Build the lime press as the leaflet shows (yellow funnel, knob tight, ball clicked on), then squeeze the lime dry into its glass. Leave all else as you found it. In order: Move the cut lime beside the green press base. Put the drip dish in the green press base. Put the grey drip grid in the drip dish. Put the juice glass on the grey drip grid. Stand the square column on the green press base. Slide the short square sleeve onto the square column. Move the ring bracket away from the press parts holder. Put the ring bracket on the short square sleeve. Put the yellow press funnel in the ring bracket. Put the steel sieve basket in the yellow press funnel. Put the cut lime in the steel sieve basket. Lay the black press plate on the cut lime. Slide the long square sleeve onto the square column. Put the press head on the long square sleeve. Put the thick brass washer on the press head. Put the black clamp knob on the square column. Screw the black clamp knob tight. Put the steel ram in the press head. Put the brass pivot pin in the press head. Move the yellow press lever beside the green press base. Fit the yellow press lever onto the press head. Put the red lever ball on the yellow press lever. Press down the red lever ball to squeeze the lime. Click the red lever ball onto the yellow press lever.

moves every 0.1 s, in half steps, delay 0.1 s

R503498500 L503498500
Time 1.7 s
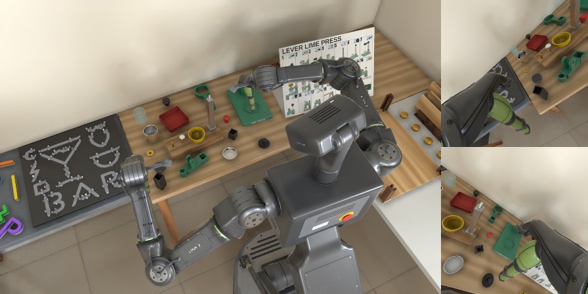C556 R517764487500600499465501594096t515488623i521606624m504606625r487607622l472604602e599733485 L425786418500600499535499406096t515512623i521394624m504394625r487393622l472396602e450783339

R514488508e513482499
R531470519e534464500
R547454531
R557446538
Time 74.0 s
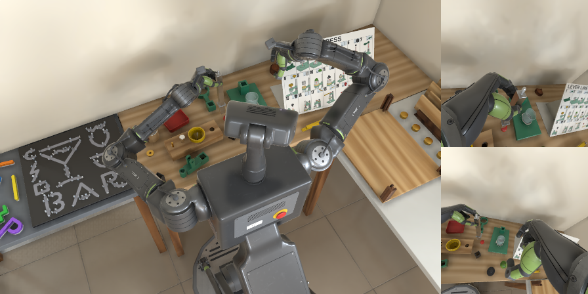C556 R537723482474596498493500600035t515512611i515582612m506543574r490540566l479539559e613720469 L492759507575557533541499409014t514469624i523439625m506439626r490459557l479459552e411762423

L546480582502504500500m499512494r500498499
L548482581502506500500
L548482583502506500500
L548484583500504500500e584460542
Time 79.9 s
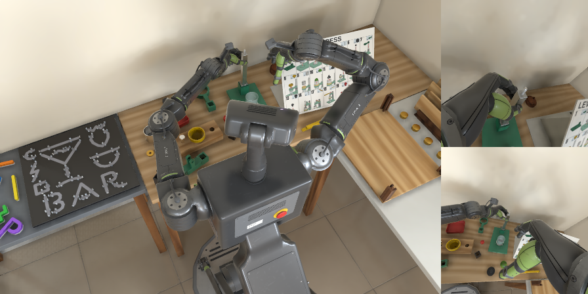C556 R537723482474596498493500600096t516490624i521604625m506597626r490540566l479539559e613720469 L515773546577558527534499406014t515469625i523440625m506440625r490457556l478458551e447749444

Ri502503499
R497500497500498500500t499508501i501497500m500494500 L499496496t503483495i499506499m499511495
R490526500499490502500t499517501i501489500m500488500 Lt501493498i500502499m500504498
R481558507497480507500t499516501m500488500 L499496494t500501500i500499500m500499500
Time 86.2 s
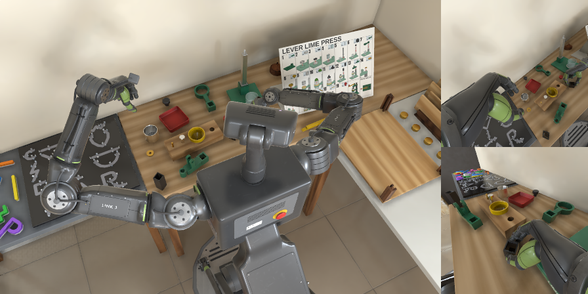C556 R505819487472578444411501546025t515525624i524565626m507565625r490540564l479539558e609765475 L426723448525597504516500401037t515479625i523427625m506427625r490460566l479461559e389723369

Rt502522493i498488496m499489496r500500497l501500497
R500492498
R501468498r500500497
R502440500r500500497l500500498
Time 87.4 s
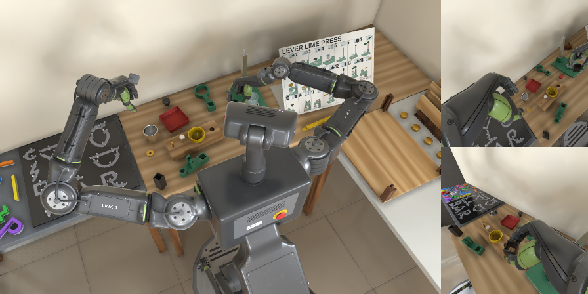C556 R506776492462578451423501563025t515525624i523565625m506565625r490541557l478541551e615749473 L426723448525597504516500401037t515479625i523427625m506427625r490460566l479461559e389723369

R507390511500518502500r500502499l500501500
R507390513500518500500
R508392515500522500500e489456505
R506396517500526500500
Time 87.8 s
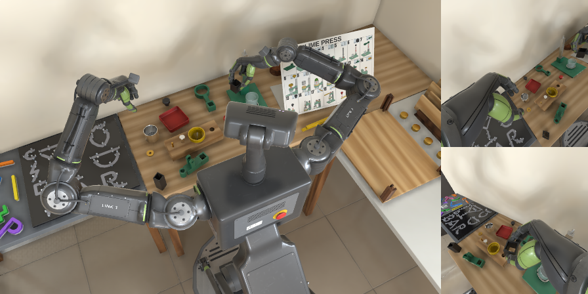C556 R507752495454578457433501574025t515525624i523565625m506565625r490543556l478542551e615742474 L426723448525597504516500401037t515479625i523427625m506427625r490460566l479461559e389723369

R509408520500530500500
R510426524500534500500
R508452527500536500500
R508472527500538500500
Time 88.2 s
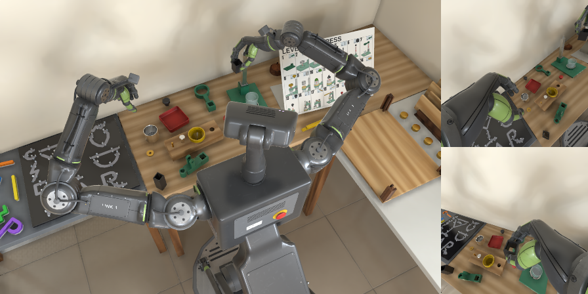C556 R509734501446578470453501588025t515525624i523565625m506565625r490543556l478542551e612733474 L426723448525597504516500401037t515479625i523427625m506427625r490460566l479461559e389723369

R508488527500538500500
R508494527500536502500
R508498525500536500500
R508498525500538500500
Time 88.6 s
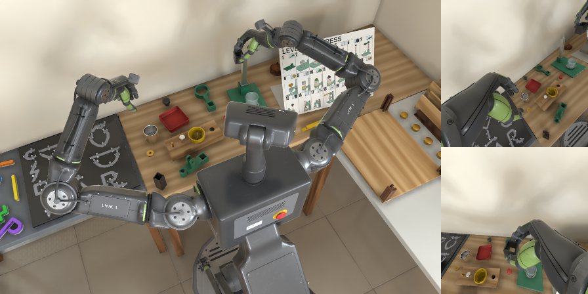C556 R510731509439578486479501598025t515525624i523565625m506565625r490543556l478542551e611730474 L426723448525597504516500401037t515479625i523427625m506427625r490460566l479461559e389723369

R508498527500538500500
R508498527500538500500e486478503
R506498525502538500500
R508498525502538500500
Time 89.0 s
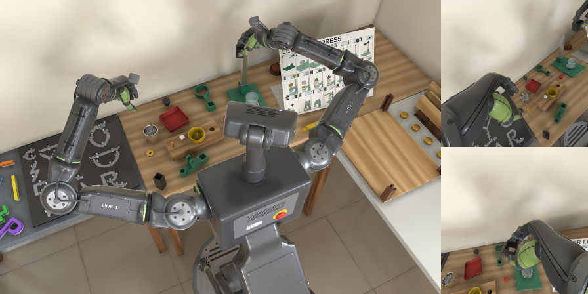C556 R512731516438578504509501600025t515525624i523565625m506565625r490543556l478542551e609727475 L426723448525597504516500401037t515479625i523427625m506427625r490460566l479461559e389723369

R506500527500538500500
R506498527500538500500
R506498525500536500500
R506498525500536500500
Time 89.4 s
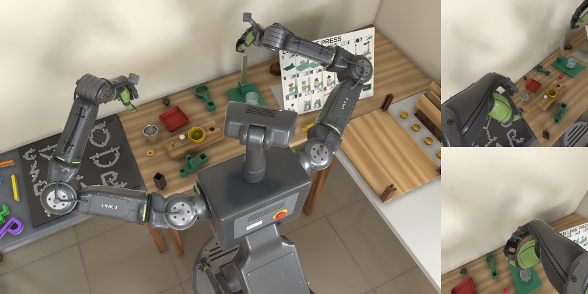C556 R513732523442579522537501593025t515525624i523565625m506565625r490543556l478542551e603723477 L426723448525597504516500401037t515479625i523427625m506427625r490460566l479461559e389723369

R506498527500538500500
R506502527500538500500t501522493i499489497
R505508528500538500500
R505514528500538500500e460486512
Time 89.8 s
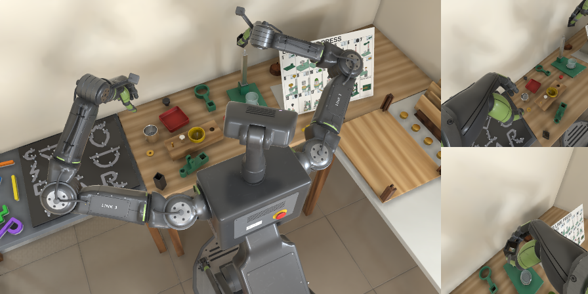C556 R515732530451579537561501579025t515525624i524565625m506565625r490543556l478542551e596720480 L426723448525597504516500401037t515479625i523427625m506427625r490460566l479461559e389723369

R505520528500538500500e459488510
R507524529500538500500
R507532529500538500500
R505536528500536500500
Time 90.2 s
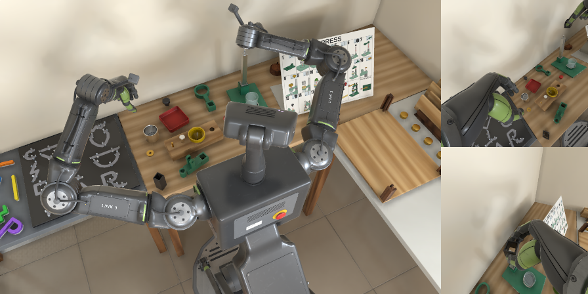C556 R516738537464579550582501558025t514525624i524565625m506565625r490543556l478542551e586718483 L426723448525597504516500401037t515479625i523427625m506427625r490460566l479461559e389723369

R505542528500536500500
R504542526500534500500
R504542516500522500500
R501536506500510500500
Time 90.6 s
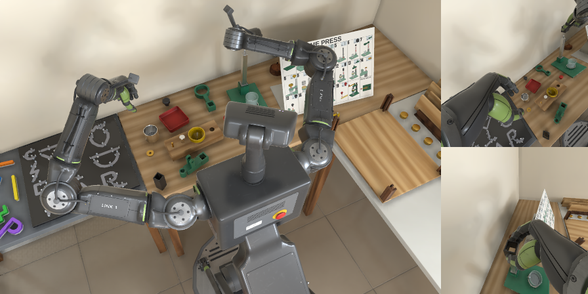C556 R517747543478579558594501535025t514525624i524565625m506565625r490543556l478542551e577721486 L426723448525597504516500401037t515479625i523427625m506427625r490460566l479461559e389723369

R502520501
hold
hold
hold
hold
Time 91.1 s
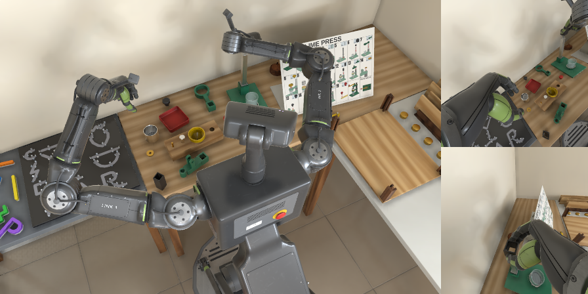C556 R517751544479579558595501533025t514525624i524565625m506565625r490543556l478542551e575724487 L426723448525597504516500401037t515479625i523427625m506427625r490460566l479461559e389723369

R502510500e500498500
R502522501502500500500
R504526501502502500500
R504526501
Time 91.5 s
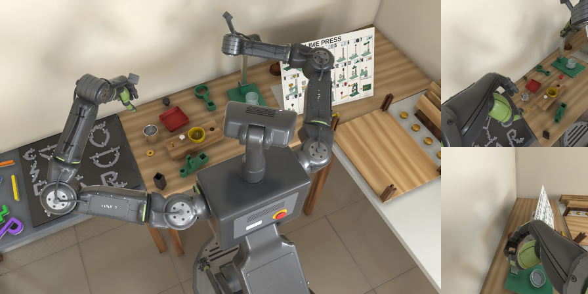C556 R517754544480578559595500533025t514525624i524565625m506565625r490543556l478542551e575724488 L426723448525597504516500401037t515479625i523427625m506427625r490460566l479461559e389723369

R502522500
R502518500
R502512500
R501508498
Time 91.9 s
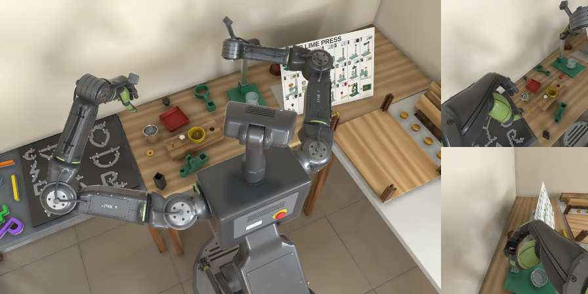C556 R517759545480578559595500532025t514525624i524565625m506565625r490543556l478542551e575727488 L426723448525597504516500401037t515479625i523427625m506427625r490460566l479461559e389723369

R501504498
hold
hold
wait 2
R502522500
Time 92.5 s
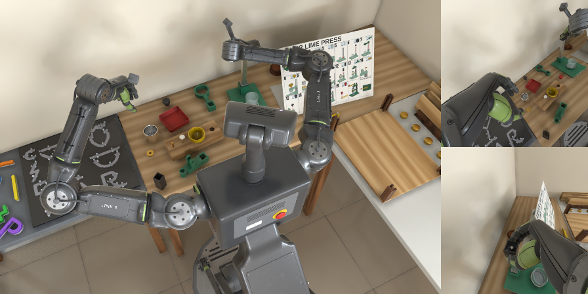C556 R517760545480578559595500532025t514525624i524565625m506565625r490543556l478542551e575728488 L426723448525597504516500401037t515479625i523427625m506427625r490460566l479461559e389723369

R502548500
R502560500e499522504
R502558500500500500500t503522493
R501558498
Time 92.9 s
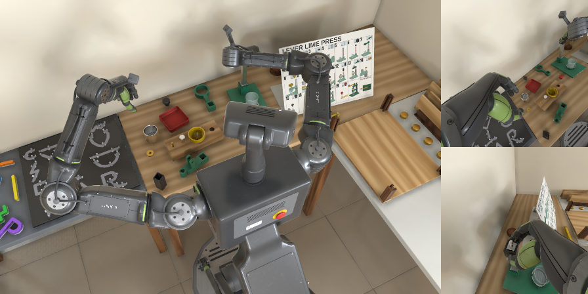C556 R517769545480578559595500532025t514525624i524565625m506565625r490543556l478542551e576731489 L426723448525597504516500401037t515479625i523427625m506427625r490460566l479461559e389723369

R501558498
R502558500
R502558500
R502560500e495528503
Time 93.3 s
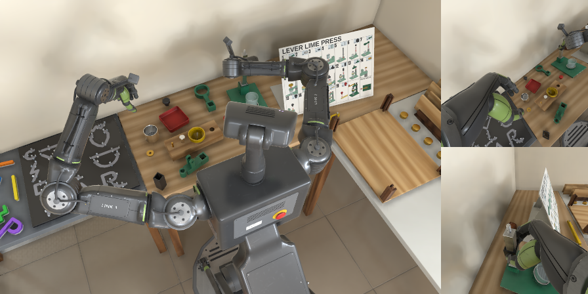C556 R517783545480578559595500532025t515525624i524565625m506565625r490543556l478542551e575738490 L426723448525597504516500401037t515479625i523427625m506427625r490460566l479461559e389723369

R502558500e490522502
R500552500
R502544500
R502528500
